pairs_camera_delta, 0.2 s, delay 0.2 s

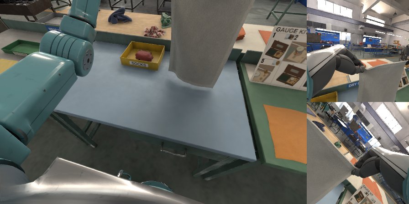R 321 -369 361, 9 28 96, 8 -96 27, 0, tips 16 36 125, 22 49 125, 5 48 126. L 60 -425 403, 85 33 42, -24 94 -24, 0, tips 15 -37 126, 22 -51 126, 3 -51 126. Base. Head 15 53. Camera 1396, 0 -60 -80

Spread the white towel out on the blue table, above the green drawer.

R: position x=+1 y=-2 z=+0 rotation rx=+0.1 ry=+0.4 rz=-0.5 grip=+1 thumb thumb_x=+1 thumb_y=+15 thumb_z=-5 index index_x=-1 index_y=-8 index_z=-3 middle middle_x=+0 middle_y=-4 middle_z=-2 | L: position x=+1 y=+0 z=+1 rotation rx=+0.1 ry=-0.1 rz=-0.1 thumb thumb_x=+1 thumb_y=-11 thumb_z=-3 index index_x=-2 index_y=+6 index_z=-2 middle middle_x=+0 middle_y=+3 middle_z=-1 | base forward=+0 left=+0 turn_left=+0.0 | head pan=-0.1 tilt=+0.0
